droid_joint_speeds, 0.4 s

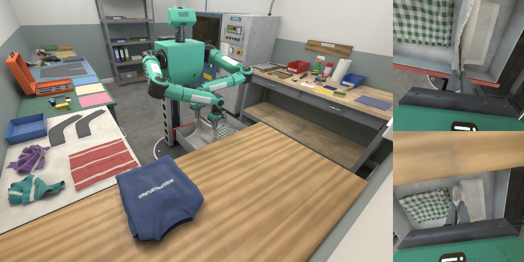R joints 85 22 -106 95 -96 73 74, 560 -47 874, -1 0 -100, 1 -100 0, 7. L joints 80 9 -106 116 72 -80 110, 365 -50 872, 2 1 -100, 1 -100 -1, 10. Torso joints 676. Base. Camera 1287 -754 1555, -65 49 -58, 59 81 3

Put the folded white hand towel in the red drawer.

[-0.13, -0.05, -0.08, -0.11, -0.09, -0.18, -0.05, 0.96, -0.12, -0.06, -0.13, -0.15, -0.12, 0.04, 0.01, 0.94, -0.001, 0.000, 0.000, 0.000]
